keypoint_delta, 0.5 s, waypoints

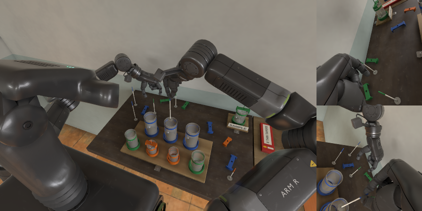R 23 371 463, -3 100 6, -45 -7 89, 0, tips 15 37 124, 16 53 126, 7 44 73, -10 40 65, -21 39 58. L -58 511 647, 7 100 1, -99 7 -12, 40, tips 15 -9 124, 15 -85 126, 7 -43 74, -10 -40 66, -21 -39 60. Base. Camera 652, -4 68 74, 100 6 0

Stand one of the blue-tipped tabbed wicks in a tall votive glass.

R504569499496500503496500503t500502500i501498499m500500500r500500500l500500500 L500519500529497504472501497t500481500i500520500m500500500r500500499l500500500 B500500500
